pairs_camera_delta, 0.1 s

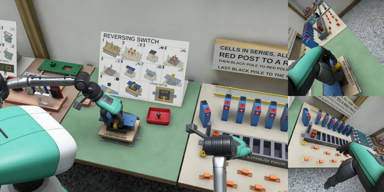R 262 205 1008, 5 72 69, 68 -53 50, 96, tips 15 -12 123, 21 106 124, 4 106 125, -13 107 122, -28 104 102. L -121 112 1284, 6 73 68, -96 -14 23, 19, tips 16 -24 124, 16 -74 125, 6 -43 69, -10 -41 61, -22 -40 54. Base. Camera 1926, -5 -72 -69

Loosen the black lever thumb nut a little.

R: position x=+0 y=+0 z=+0 | L: position x=+0 y=+0 z=+0 grip=+3 thumb thumb_x=+0 thumb_y=+3 thumb_z=+0 index index_x=+0 index_y=+1 index_z=+0 middle middle_x=+0 middle_y=+0 middle_z=+4 ring ring_x=+0 ring_y=+0 ring_z=+2 little little_x=+0 little_y=+0 little_z=+3
